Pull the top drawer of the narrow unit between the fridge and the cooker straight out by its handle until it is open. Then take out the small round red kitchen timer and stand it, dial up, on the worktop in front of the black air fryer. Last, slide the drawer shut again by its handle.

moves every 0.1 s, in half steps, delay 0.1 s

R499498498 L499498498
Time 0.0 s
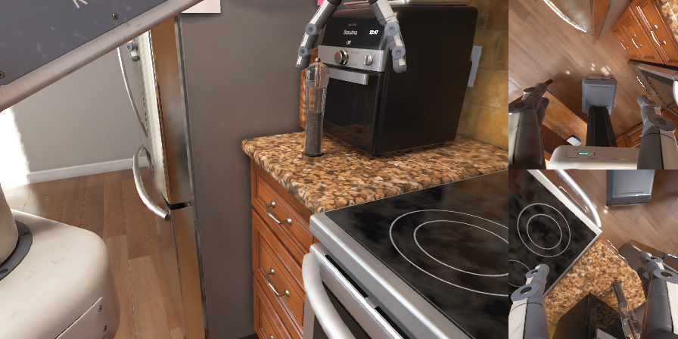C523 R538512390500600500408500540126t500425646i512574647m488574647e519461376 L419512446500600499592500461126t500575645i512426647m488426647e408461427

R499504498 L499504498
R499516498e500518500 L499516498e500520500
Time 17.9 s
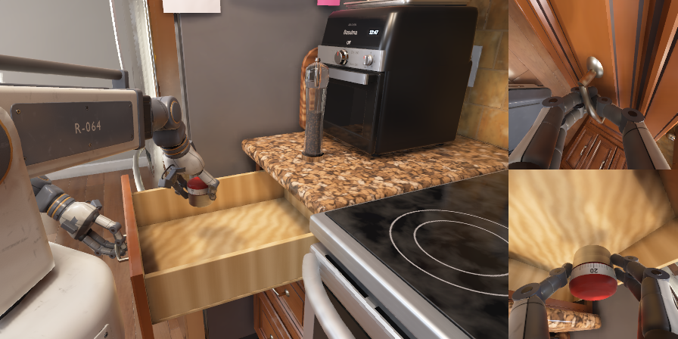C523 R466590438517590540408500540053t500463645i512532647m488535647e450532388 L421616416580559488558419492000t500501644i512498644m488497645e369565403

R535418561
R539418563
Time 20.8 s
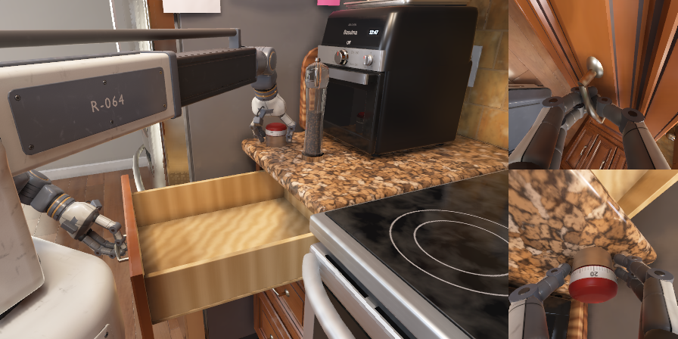C523 R515572487517590540408500540073t500453646i512543647m488544647e493518440 L421616416580559489558419492000t500501643i512498644m488497645e369565403

hold
hold
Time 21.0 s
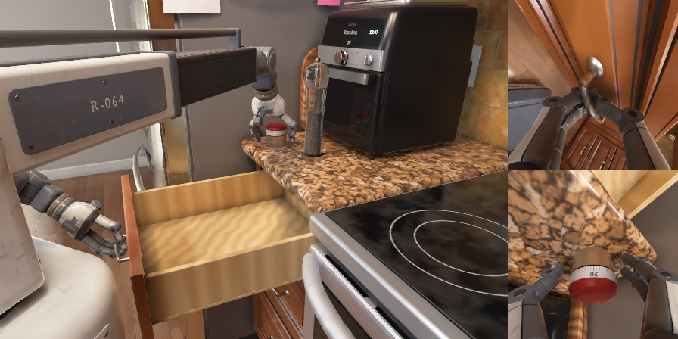C523 R515572487517590540408500540087t500447646i512551647m488551647e493518440 L421616416580559489558419492000t500501643i512498644m488497645e369565403

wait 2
R501486497 L512498504500498500500
R499468496 L530498509501496497500
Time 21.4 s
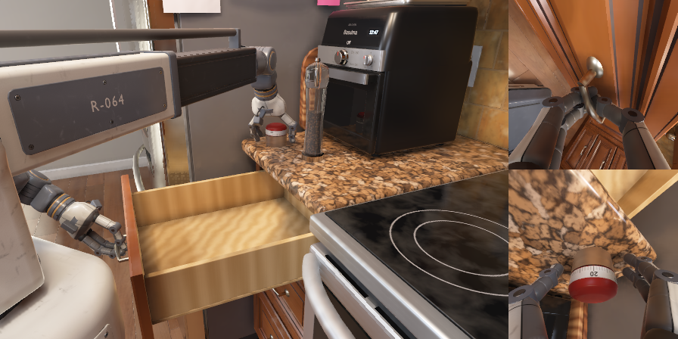C523 R515572487517590540408500540087t500447646i512551647m488552647e493517439 L421616416580559489558419492000t500501643i512498644m488497645e369565403

R498444494 L554500520501492494500
R496426493 L576500529501486494500
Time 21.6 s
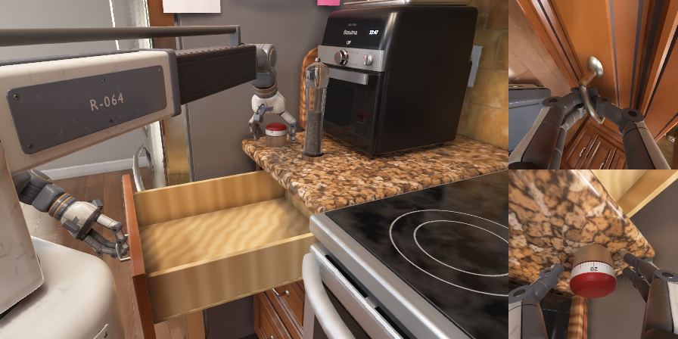C523 R514569487517590540408500540087t500447646i512551647m488552647e493513439 L424616417581558490558419493000t500501643i512497644m488497645e372566404

R487412492 L593498537500482493500
R471406488 L606498541499480491500
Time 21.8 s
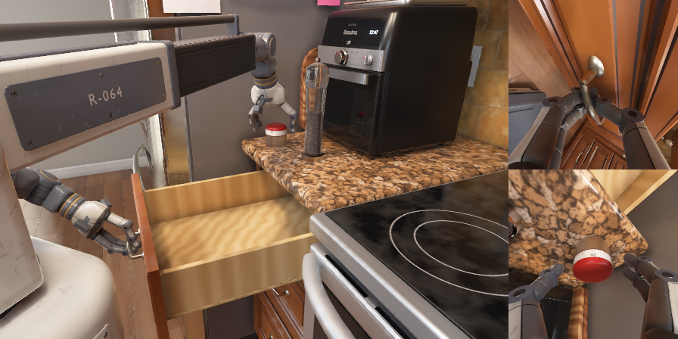C523 R514561486517590540408500540087t500447646i512551647m488552647e492506438 L432616420582557495557418496000t500501643i512497644m488497645e378567404

R456414484 L611498545500480488500
R446432480 L611498545501478487500
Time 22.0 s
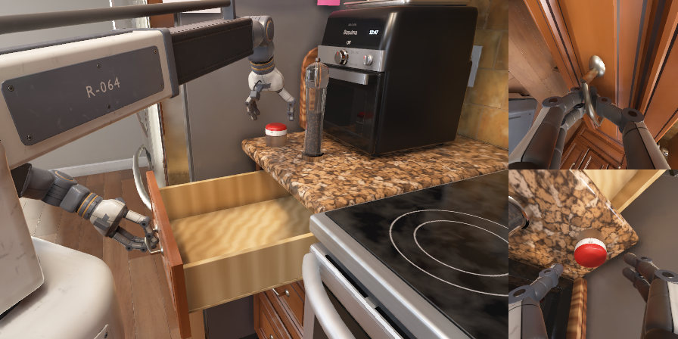C523 R511551485517590540408500540087t500447645i512551647m488552647e489498437 L443616425584555500555416501000t500501643i512497645m488497645e386568406

R452450481 L609498543503478486500t500479486i500516492
R461462487 L609498543503478486500
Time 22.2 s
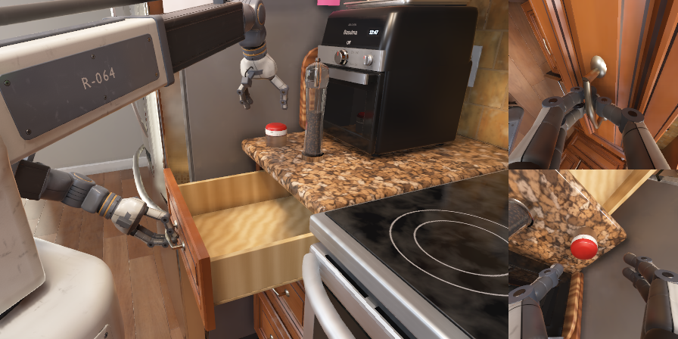C523 R506546483517590540408500540087t500447645i512551647m488552647e486495436 L451616428585552505552415503000t500501643i512497645m488498645e391570407

R476476492 L609498543502480484500t500481488
R488488496 L608498541503480483500
